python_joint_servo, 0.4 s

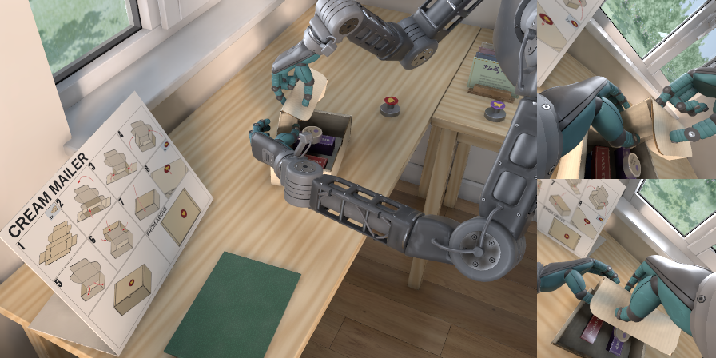R joints 31 2 -47 108 -1 -108 53, 479 25 198, -8 3 -100, 99 -11 -8, 22, tips 16 18 124, 16 66 125, 7 44 73, -10 40 65. L joints 8 31 -30 95 108 -31 7, 507 46 138, -10 -98 -15, -99 9 6, 52, tips 15 -9 124, 21 -75 125, 4 -76 126, -12 -76 122. Torso joints 370. Base. Camera 320 1049 873, 16 -74 -66, -98 -19 -2
right.servo_j([0.549, 0.038, -0.821, 1.891, -0.013, -1.887, 0.924])
right.gripper.move(0.022)
right.move_thumb(0.016, 0.018, 0.124)
right.move_index(0.016, 0.066, 0.125)
right.move_middle(0.007, 0.044, 0.073)
right.move_ring(-0.010, 0.040, 0.065)
left.servo_j([0.142, 0.535, -0.521, 1.659, 1.893, -0.535, 0.114])
left.gripper.move(0.052)
left.move_thumb(0.015, -0.009, 0.124)
left.move_index(0.021, -0.075, 0.125)
left.move_middle(0.004, -0.076, 0.126)
left.move_ring(-0.012, -0.076, 0.122)
torso.move(0.370)
base.move(0.000, 0.000, 0.000)

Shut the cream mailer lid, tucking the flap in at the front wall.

right.servo_j([0.449, 0.156, -1.053, 2.054, -0.328, -1.775, 1.075])
right.gripper.move(0.001)
right.move_thumb(0.016, 0.028, 0.123)
right.move_index(0.016, 0.058, 0.124)
right.move_middle(0.007, 0.044, 0.069)
right.move_ring(-0.010, 0.040, 0.060)
left.servo_j([0.000, 0.361, -0.319, 1.614, 2.041, -0.699, -0.423])
left.gripper.move(0.047)
left.move_thumb(0.015, -0.015, 0.124)
left.move_index(0.021, -0.076, 0.125)
left.move_ring(-0.013, -0.076, 0.121)
